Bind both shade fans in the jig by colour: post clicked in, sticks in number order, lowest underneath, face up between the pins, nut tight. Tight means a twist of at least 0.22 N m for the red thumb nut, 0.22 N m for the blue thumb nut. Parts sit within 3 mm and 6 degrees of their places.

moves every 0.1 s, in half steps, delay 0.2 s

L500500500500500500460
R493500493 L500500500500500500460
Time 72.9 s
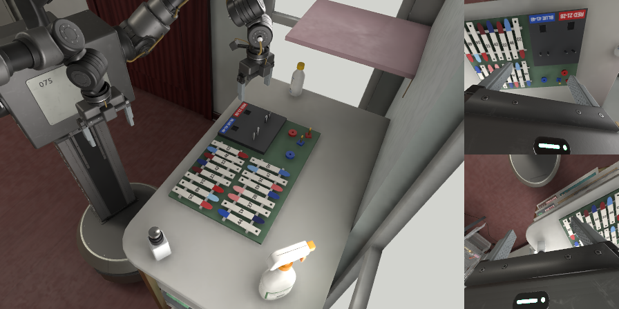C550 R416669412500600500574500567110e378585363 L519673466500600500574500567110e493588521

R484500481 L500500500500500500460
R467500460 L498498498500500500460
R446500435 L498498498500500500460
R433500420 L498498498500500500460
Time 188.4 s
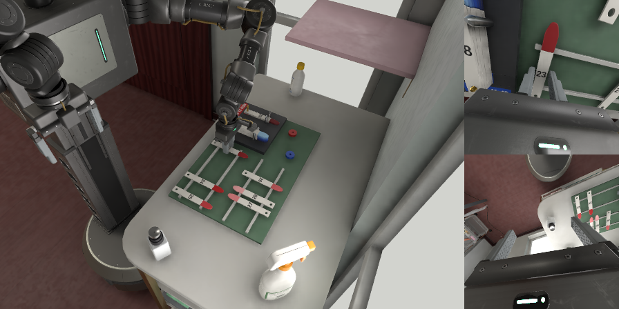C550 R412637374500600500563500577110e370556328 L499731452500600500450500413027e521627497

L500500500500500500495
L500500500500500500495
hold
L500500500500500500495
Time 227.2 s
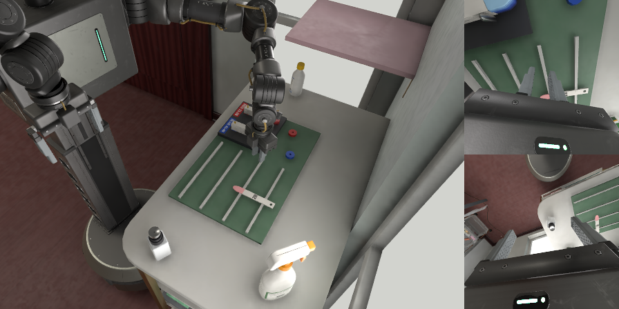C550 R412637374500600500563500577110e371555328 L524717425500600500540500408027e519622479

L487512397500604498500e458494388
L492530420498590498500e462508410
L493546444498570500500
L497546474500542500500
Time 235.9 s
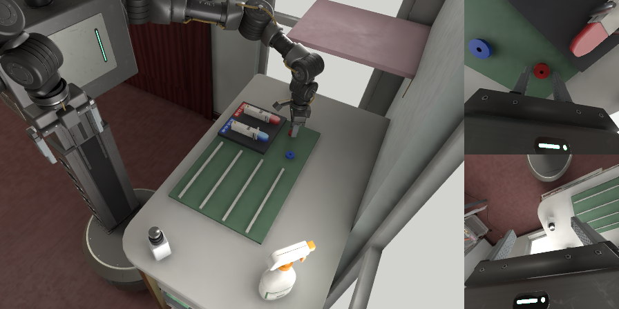C550 R412637374500600500563500577110e370556328 L562730474500600500505500600040e519634507

hold
hold
hold
L500500500500500500460
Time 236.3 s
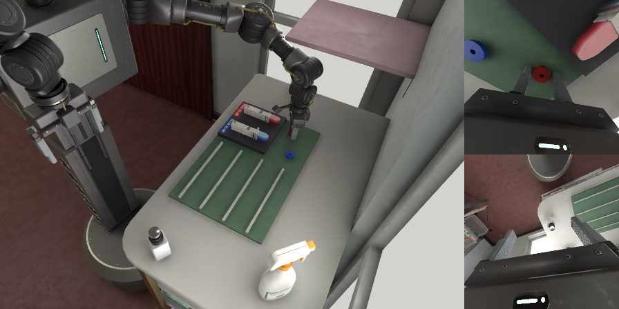C550 R412637374500600500563500577110e370556328 L562732473500600500505500600040e519635507

hold
hold
hold
hold
L498488502
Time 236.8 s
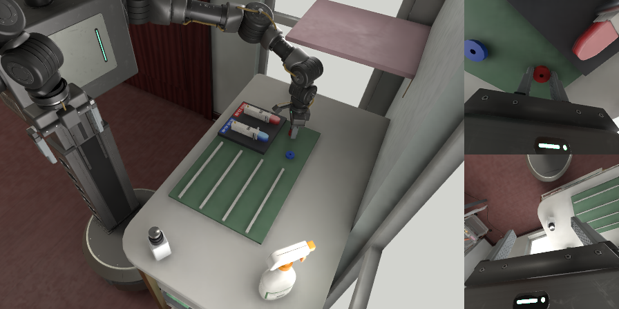C550 R412637374500600500563500577110e370556328 L562732473500600500505500600031e519635506

L494474504500498500500
L481450513498496500500e500464548
L461434522498492500500
L434438541500488500500
L415454554500488500500
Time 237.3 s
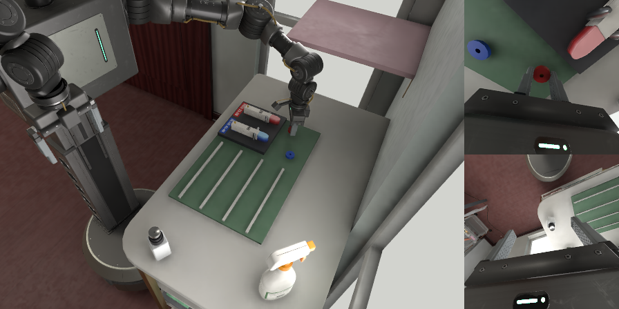C550 R413637374500600500563500577110e370556328 L559724475500600500502500600031e519629516

L399474565500488502500
L393490567500486502500
L393500567500486502500e457486594
L401500561500486502500
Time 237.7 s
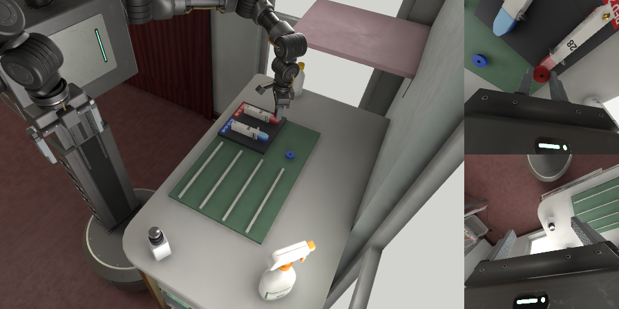C550 R412637374500600500563500577110e370556328 L540716487501600500493500600031e512625538

L434500539500490502500
L465502520500494502500
L482502505e491512512
L486502505e485530517
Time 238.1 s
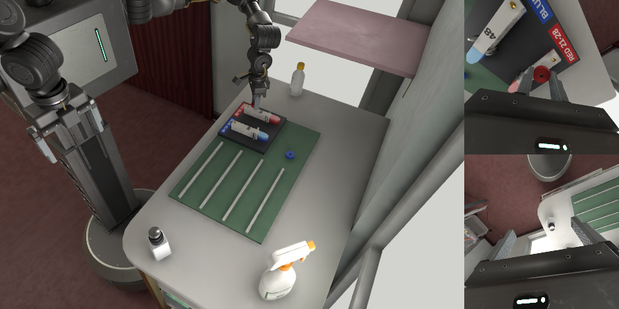C550 R412637375500600500563500577110e370556328 L523716498500600500485500599031e506623550

L486502509500498500500e479544521
L487502511500496500500e479544519
L487500513e479542517
L489502511500498500500e483532513
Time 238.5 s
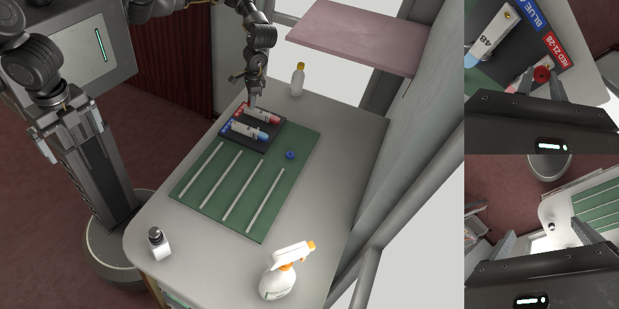C550 R413637374500600500563500577110e370556328 L520716499500600500483500599031e502631554

L492508506500498500500e488520509
hold
L500504498
L500500498
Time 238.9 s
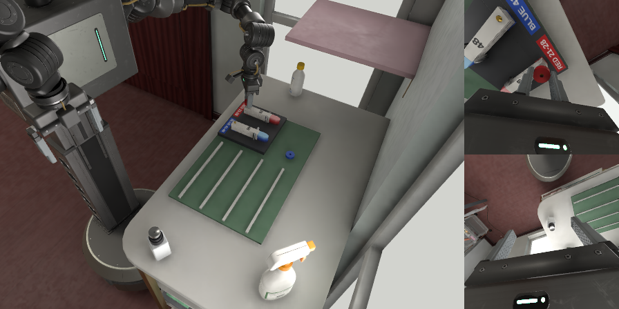C550 R412637374500600500563500577110e370556328 L518717501500600500482500598031e500636555

hold
hold
hold
L500502500
L500504498
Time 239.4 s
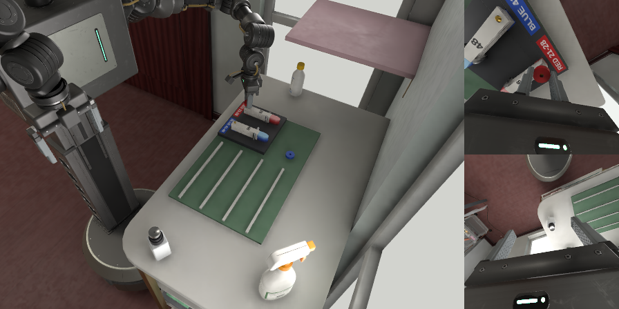C550 R412637374500600500563500577110e370556328 L518718501500600500482500598031e500636555

L500506498
L498506500
L498506500
L498504500e502494500
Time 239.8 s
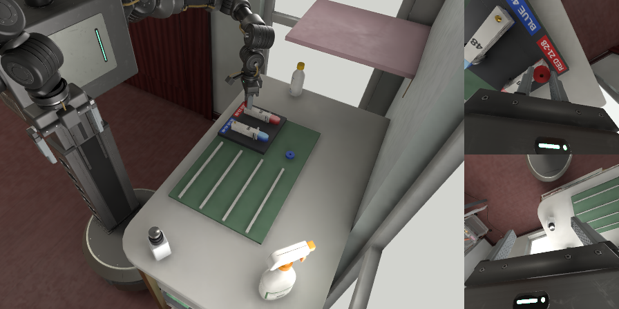C550 R412637374500600500563500577110e370556328 L518719501500600500482500598031e500637555

L498506500
hold
hold
L498506500500548500500e506484498
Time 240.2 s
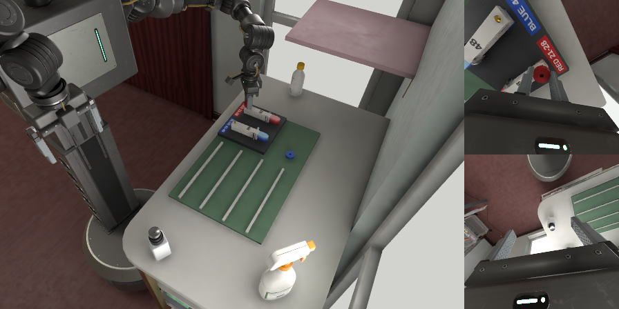C550 R412637374500600500563500577110e370556328 L518719501500600500482500598031e500636555

L498506500500596500500
L498506500500616500500
L498504500500618500500
L498504500500618500500
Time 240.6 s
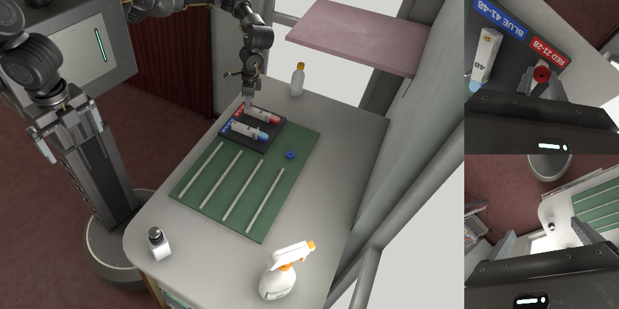C550 R412637374500600500563500577110e370556328 L518719501500600500536500593031e501633555

L498504500500618500500
L498504500500618500500e502492500
L500504500500618500500
L500504500500618500500
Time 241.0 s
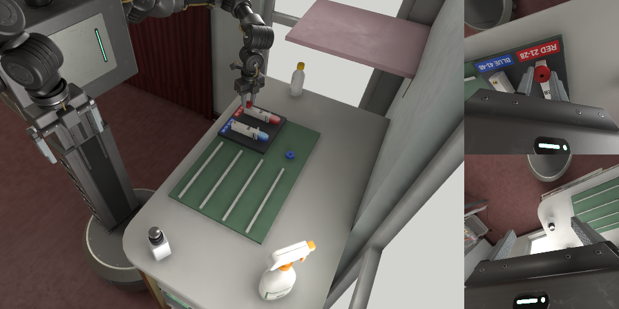C550 R412637374500600500563500577110e370556328 L518719501500600500594500533031e501633555

L500504500500618500500
L500504500500618500500
L500504500500618500500
L500504500500620500500
